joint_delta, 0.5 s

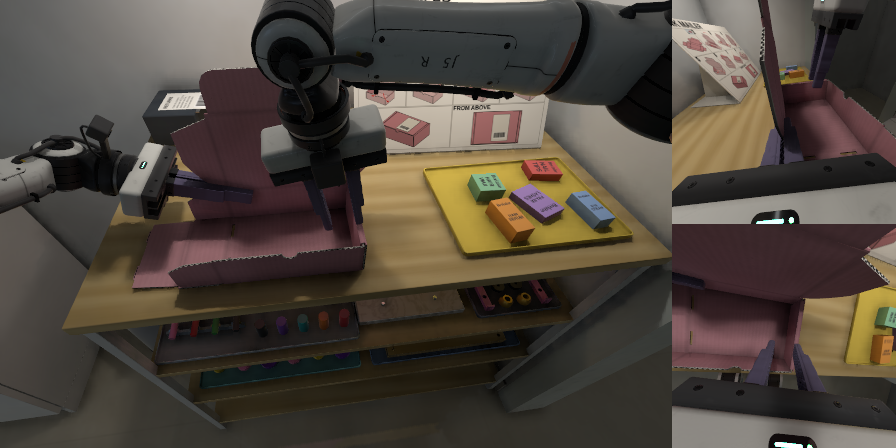R joints 98 16 -90 95 -92 100 -102, 463 -64 80, 14 -18 -97, -2 -98 18, 34. L joints 80 39 -100 60 -11 66 -100, 562 86 55, -3 -95 -31, -100 2 4, 3. Torso joints 253. Head -8 48. Camera 147 -11 421, 66 -9 -74, -14 -99 0

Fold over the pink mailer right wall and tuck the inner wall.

R469636514638417397503500 L496498500493500504496497 E500500
